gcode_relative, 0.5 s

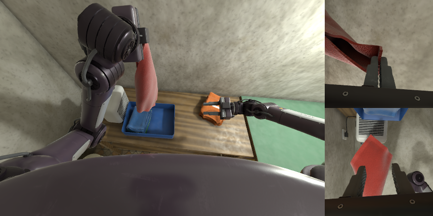R 450 -237 274, 14 96 -26, -98 11 -14, 42. L 504 71 636, 86 -9 -50, 50 5 86, 3. Base. Head 0 60. Camera 122 0 854, 50 0 -87, 0 -100 0

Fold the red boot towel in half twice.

T1 G91 G1 X0.1 Y-0.3 Z-0.1
T2 G91 G1 X0.6 Y-0.5 Z-0.2 A0.0 B0.0 C0.0 S0.4
M100 (base) -31.6 -106.0 -1.3
